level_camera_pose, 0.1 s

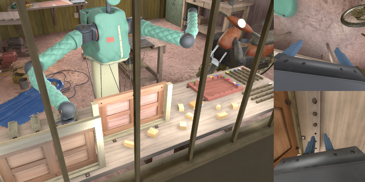R -384 953 963, -4 98 -17, -63 11 77, 28. L 516 754 2230, 0 100 0, 86 0 51, 110. Base. Camera 1038, 0 54 84, 100 0 0
R404738491496598483437511577028 L629689808500600500586500551110 B500500500

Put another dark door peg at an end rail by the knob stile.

R401740485497600492447506585028
